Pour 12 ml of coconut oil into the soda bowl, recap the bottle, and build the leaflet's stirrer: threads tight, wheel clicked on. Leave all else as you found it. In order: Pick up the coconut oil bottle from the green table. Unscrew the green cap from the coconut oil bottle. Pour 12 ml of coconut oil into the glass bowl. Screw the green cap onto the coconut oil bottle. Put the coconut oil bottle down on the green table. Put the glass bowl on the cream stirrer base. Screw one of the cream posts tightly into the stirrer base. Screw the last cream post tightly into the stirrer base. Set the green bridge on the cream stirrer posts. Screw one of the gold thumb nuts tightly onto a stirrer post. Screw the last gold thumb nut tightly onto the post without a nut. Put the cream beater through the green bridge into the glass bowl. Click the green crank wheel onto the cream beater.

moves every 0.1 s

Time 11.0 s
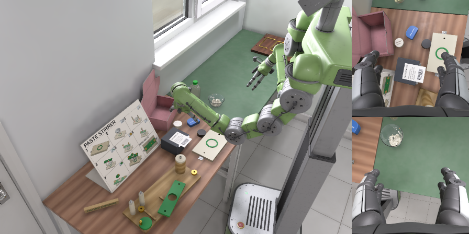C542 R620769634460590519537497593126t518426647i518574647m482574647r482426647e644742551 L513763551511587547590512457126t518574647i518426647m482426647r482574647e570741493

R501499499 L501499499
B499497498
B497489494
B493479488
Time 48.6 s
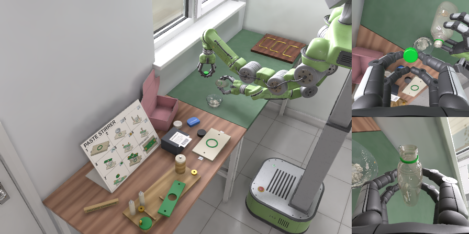C542 R576791655426520564524419554040t518472646i518528646m482528646r482472646e700774620 L548762638500600500600500493025t518521646i518480646m482493642r482507642e601726589

R505504507474500511500
R505502507474500511500 Li499516494m500502499
R505501508475500512500
R505502508475500512500
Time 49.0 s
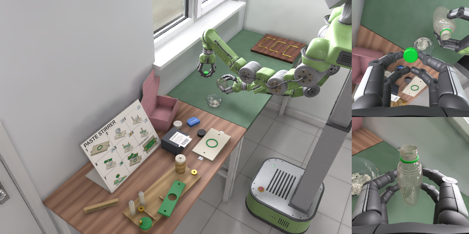C542 R578792657422529556534445576040t518472646i518528646m482528646r482472646e705774621 L548762638500600500600500493025t518521646i518480646m482493642r482507642e601726589

R505503508474500511500
R504501508475500511500
R504502507478500510500
R503501506481500509500
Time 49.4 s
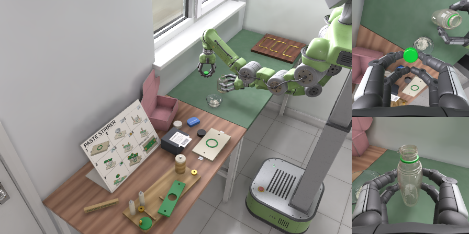C542 R579794660416534543540485590040t518472646i518528646m482528646r482472646e708774621 L548762638500600500600500493025t518521646i518480646m482493642r482507642e601726589

R503500503487500506500
R502500502493500503500
R501500500497500501500
hold
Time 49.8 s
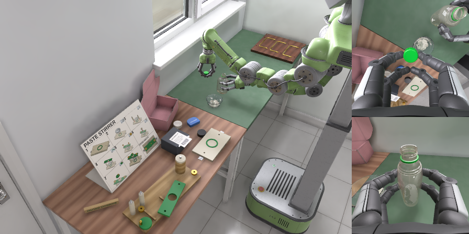C542 R580794662414535538541500591040t518472646i518528646m482528646r482472646e709773621 L548762638500600500600500493025t518521646i518480646m482493642r482507642e601726589

hold
hold
hold
hold
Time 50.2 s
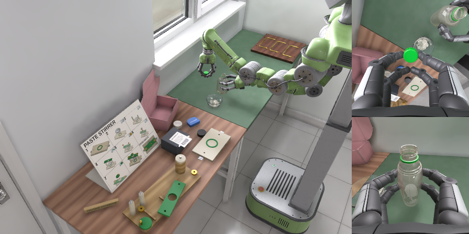C542 R580794661414535538541500591040t518472646i518528646m482528646r482472646e709773621 L548762638500600500600500493025t518521646i518480646m482493642r482507642e601726589

hold
hold
L506501502500501500500
L513502506500503500500
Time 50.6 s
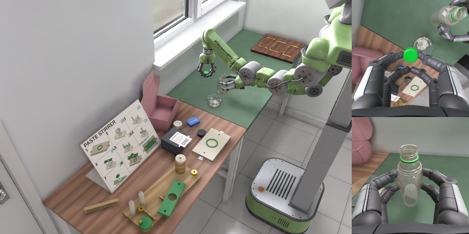C542 R580795661414535538541500591040t518472646i518528646m482528646r482472646e709773621 L548762638500600500600500492025t518521646i518480646m482493642r482507642e601726589

L523505513500505500500
L531506519500507500500
L538508524500509500500
L540509525500510500500
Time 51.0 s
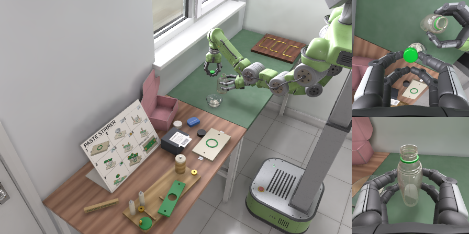C542 R580795661414535538541500591040t518472646i518528646m482528646r482472646e709773621 L557765644500600500599500485025t518521646i518480646m482493642r482507642e608729592

L540510525500510500500
L538510523500509500500
L531510518500507499500
L523509513500505499500
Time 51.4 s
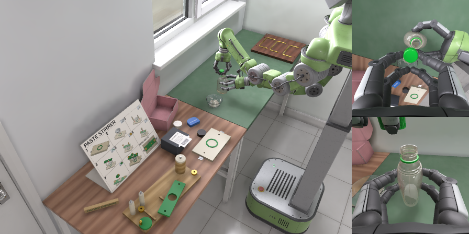C542 R580795662414535538541500591040t518472646i518528646m482528646r482472646e709773621 L573769655500600500596500472025t518521646i518480646m482493642r482507642e616733596

L513506507
L505505502501501500500
L501502499
hold
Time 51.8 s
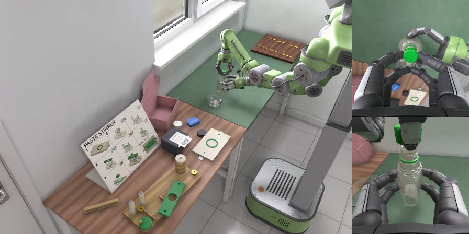C542 R580795662414535538541500591040t518472646i518528646m482528646r482472646e709773621 L578772658500600500595500468025t518521646i518480646m482493642r482507642e617735597

L501499498500500500500
hold
hold
hold
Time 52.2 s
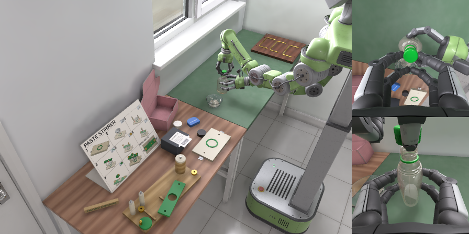C542 R580795661414535538541500591040t518472646i518528646m482528646r482472646e709773621 L578772658500600500595500468025t518521646i518480646m482493642r482507642e617735597

Li499516494r500498499
Li499516494
L500500499i499516494
L500502499i499516494
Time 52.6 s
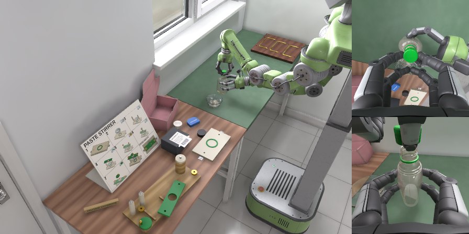C542 R580795661414535538541500591040t518472646i518528646m482528646r482472646e709773621 L578772658500600500595500468025t518521646i518480646m482493642r482507642e617735597

L500504498i499516494
L501505498i499516494r500498499
L501507498i499516494
L501506499i499516494
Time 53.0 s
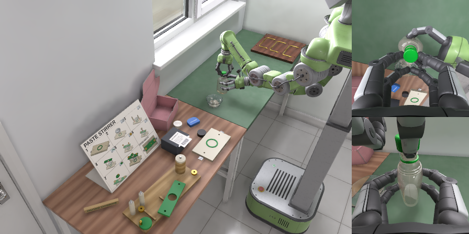C542 R580795662414535538541500591040t518472646i518528646m482528646r482472646e709773621 L578774657500600500595500468025t518521646i518480646m482493642r482507642e617737596

L501505499i499516494m500503499
L501503499t500489496i499516494
Li499516494
Li499516494m500502499
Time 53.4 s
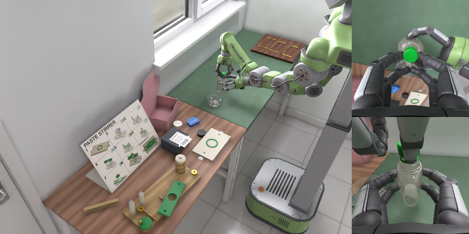C542 R580795661414535538541500591040t518472646i518528646m482528646r482472646e709773621 L578776658500600500595500468024t518521646i518480646m482494642r482507642e617738596

Li499516494
Li499516494
L501499499500501500500i499517494r500497499
L499499500500515500500t500483493i499525489m500510495r500490495
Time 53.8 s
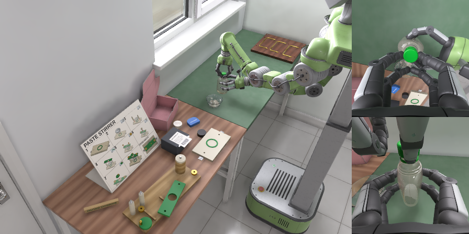C542 R580795661414535538541500591040t518472646i518528646m482528646r482472646e709773621 L578776658500600500595500468024t518521646i518480646m482494642r482507642e617738596

L496499501500534500500t500481493i499527488m500512494r500487494
L495500503500550500500t500480492i499528488m500513494r500487494
L495500505500559500500i499528488
Re499501500 L497499507500562500500t500481493i499527489e498484505
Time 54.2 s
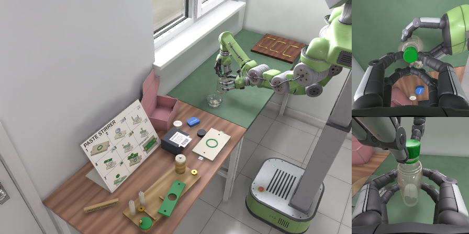C542 R580795661414535538541500591040t518472646i518528646m482528646r482472646e709774621 L575776659500600500558499418024t518520646i518480646m482495642r482506642e616734597

Re499502500 L498499508500563500500t500482493i499526489m500511495r500489495e498483505
Re498502500 L500499508500563500500t500483494i499525490m500510496r500490496e499485505
Re498502500 L502500507500563500500t500484494i499524490m500509496r500491496e500488505
Re498502500 L504499507501563500500t500485494i499523491m500508496r500492496e502489504
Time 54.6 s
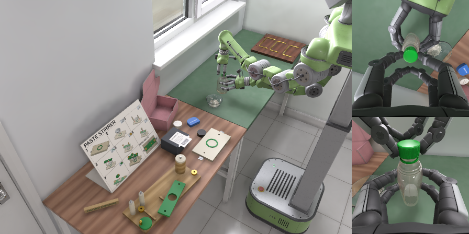C542 R580794661414535538541500591040t518472646i518528646m482528646r482472646e709774621 L575776663500600499473499404024t518520646i518480646m482495642r482506642e616728600

Re498502500 L506500506500563500500t500488496i499518494m500503499r500497499e503490503
Re498502500 L508500504500563500500i499518494e504490502
L509500503500563500500i499518493m500504498
L510500501500563500500i498518494m500504498
